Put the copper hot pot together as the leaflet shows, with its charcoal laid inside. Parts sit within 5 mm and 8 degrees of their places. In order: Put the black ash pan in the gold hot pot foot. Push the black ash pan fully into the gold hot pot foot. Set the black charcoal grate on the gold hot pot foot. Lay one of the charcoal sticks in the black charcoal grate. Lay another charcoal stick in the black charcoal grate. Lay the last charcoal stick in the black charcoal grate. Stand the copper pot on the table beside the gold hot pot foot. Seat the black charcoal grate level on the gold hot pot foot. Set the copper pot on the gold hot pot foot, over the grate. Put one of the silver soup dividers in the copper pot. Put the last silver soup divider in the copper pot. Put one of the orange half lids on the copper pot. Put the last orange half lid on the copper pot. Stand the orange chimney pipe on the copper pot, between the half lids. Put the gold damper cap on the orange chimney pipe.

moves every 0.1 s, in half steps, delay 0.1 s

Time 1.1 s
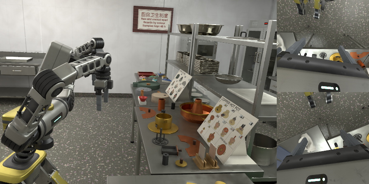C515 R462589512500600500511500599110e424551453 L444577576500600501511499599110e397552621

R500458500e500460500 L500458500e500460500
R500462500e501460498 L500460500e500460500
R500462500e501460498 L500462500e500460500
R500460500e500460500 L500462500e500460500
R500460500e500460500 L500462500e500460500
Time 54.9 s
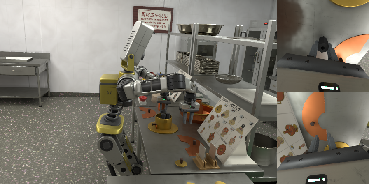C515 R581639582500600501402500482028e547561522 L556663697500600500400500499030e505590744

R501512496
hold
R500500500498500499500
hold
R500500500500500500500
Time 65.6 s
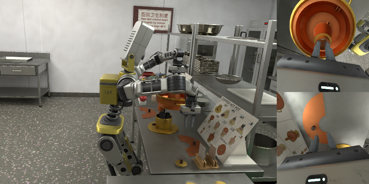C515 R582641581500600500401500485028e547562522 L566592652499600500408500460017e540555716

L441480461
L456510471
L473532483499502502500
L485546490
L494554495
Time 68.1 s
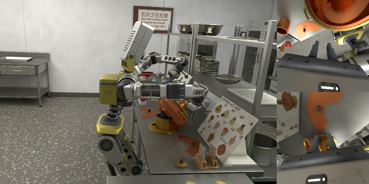C515 R585633589484594529427508432028e547570519 L556603680447585498458471414027e530558727

R505482522518456515500 L527548559499444538500
R504484527517456517500 L530560548496444539500
R501488530516456518500 L532570540495444537500
R499494536515456520500 L532574530493446533500
R498496537513458522500 L530574523494452529500
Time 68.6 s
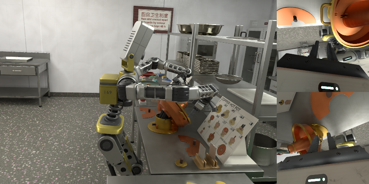C515 R586629596456584532458512410028e554576530 L563619694430560461519463409027e532569730

R499498536510462519500 L524572512495462522500
R499500533507468516500 L517568501496472515500
R498502524503478513500 L511558493496482507500
R498500514502486507500 L505548488498490506500
R499500504500494503500 L502532488500494503500
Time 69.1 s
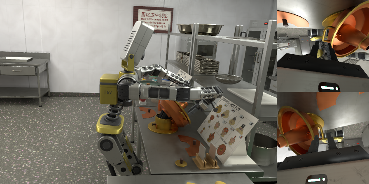C515 R585628605435573521485515402028e561582553 L568638695435545439550465421027e538583727

L501518493
L500508497
hold
hold
hold
R497504503 L500502497
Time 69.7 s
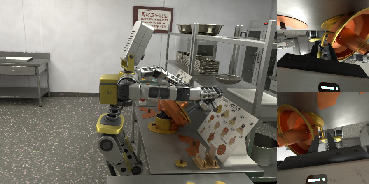C515 R585628605435573521485514402028e561582554 L568640694436545438551465421027e538585726

R495508503 L495506493
R489516504 L487510487499500502500
R484522507 L483514483
R478526508 L478518479
R475528508 L475518477
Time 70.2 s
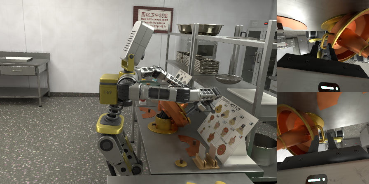C515 R582633606435573521485514402028e561584551 L565643691436545438551465422027e536585728

R475528508 L475516477
R481524507 L478516479
R486516504 L486512486
R492510504 L492506491
L495502496
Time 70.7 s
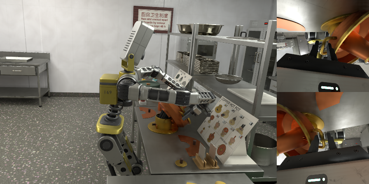C515 R577638608435573521485514402028e560586549 L560647686436545438551465422027e534585730

hold
R500500500
R500500500500500500472 L500500500500500500473
hold
hold
hold
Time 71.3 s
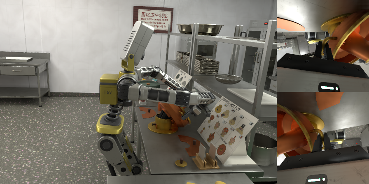C515 R577639608435573521485514402010e560586549 L560647686436545438551465422010e534585730

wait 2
R500496500 L500496500
R500492500 L500492500
R501482498 L502482501
R501470498 L502470501
R501462498 L500464500
R501456498 L502460501498500499500
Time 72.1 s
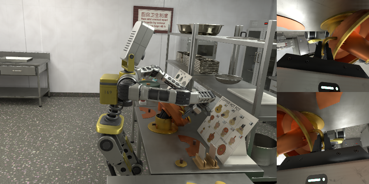C515 R577635608435574521485514402010e560584548 L560643686436545438551465422010e532583731

R500456497503500497500 L502458501501500496500
R497458497504500493500 L502458501502500491500
R495460496505500488500e494466476 L500460500503500487500
R494460495504500485500 L501460498504500485500e480472512
R492462494505500481500 L501458498505500481500
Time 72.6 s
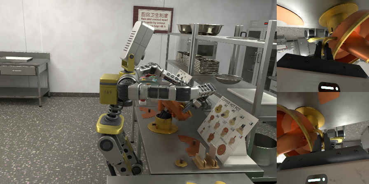C515 R577625608441578522486517403010e559576543 L560633686440552439548463421010e527578735

R492462494507500480500 L501458498505500478500
R491462495507500480500 L498458499505500478500
R491464495507500480500 L498460499507502480500
R490466494508502478500 L498460499507502480500
R490466494508502478500 L497462497505500478500
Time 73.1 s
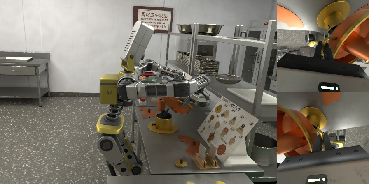C515 R575617607456586526490524404010e555570535 L560624685450565443540459418010e520574738

R488466493507500480500 L494462498505500478500
R487468494505500478500 L494462498507500480500
R487470494505500478500 L494464498507500480500
R490470494507500480500 L494464498505500481500
R490474494506500484500 L496468499503500484500
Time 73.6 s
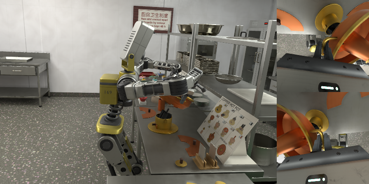C515 R571609605477592533495532406010e549564524 L559614684466578448530456415010e511572742

R491478495505500488500 L496474499503500487500
R495484496502500491500 L497482500502500491500
R497488497502500494500 L500488500501500496500
hold
hold
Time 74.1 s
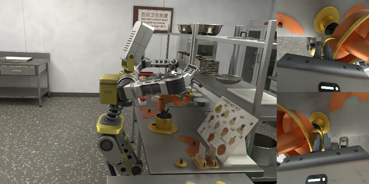C515 R570606605486593535498535407010e546563521 L558609684474582450525455414010e508572743

L499496502
hold
R501496498 L500496503
R506498502501500496500 L505496507501500498500
R512500510501500493500 L514498514502500494500
R526502522502500488500 L528500526503500490500
R540508533506500484500 L543502536506500484500
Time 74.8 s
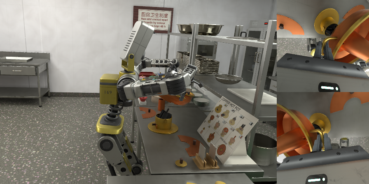C515 R571606606489593536499536407010e547563521 L560609685475583450524455414010e508572742

R551512542507500480500 L555504546507498480500
R557514547506500477500 L560506553506498477500e505490497
R558516549506500477500 L562510554506498477500
R558522549505500478500 L559514554507498480500
R554530548504500483500 L556524552506498484500
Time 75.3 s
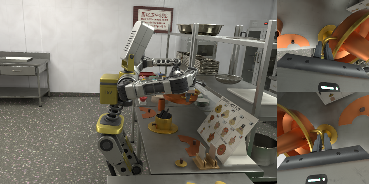C515 R585610618506591541505540409010e552564530 L574612697491589455515456411010e510571742

R551538545504500485500 L551532551504498485500
R545546543503500490500 L547542547503498490500
R539554538502500494500 L539552543502498494500
R531560531 L532560537
R525566523 L524566528
